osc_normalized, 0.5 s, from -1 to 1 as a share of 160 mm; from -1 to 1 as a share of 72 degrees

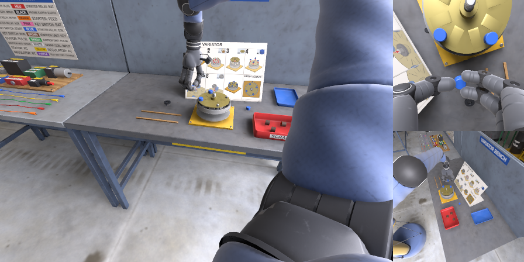R 705 -586 113, 2 2 -100, -24 97 2, 8, tips 0 -16 157, 15 14 160, -15 15 160. Base. Head -43 39. Camera 118 -65 484, 57 -53 -63, -68 -73 0

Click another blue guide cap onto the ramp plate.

[-0.648, -0.323, 0.202, 0.035, 0.007, 0.001, 1.00, 0.000, 0.000, 0.000, 0.000, 0.000, 0.000, 0.000, 0.000, 0.000, 0.000, 0.000, 0.001, 0.000, 0.000]
